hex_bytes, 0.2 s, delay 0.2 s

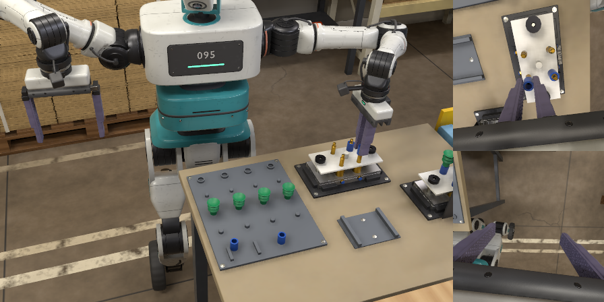R -353 736 950, 0 100 0, -99 0 -17, 128. L 379 884 1088, 0 100 0, -26 0 96, 19. Base. Camera 991, 1 64 77, 100 -1 0

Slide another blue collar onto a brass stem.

80080080080080080000080A80283B800800800FFF800800800
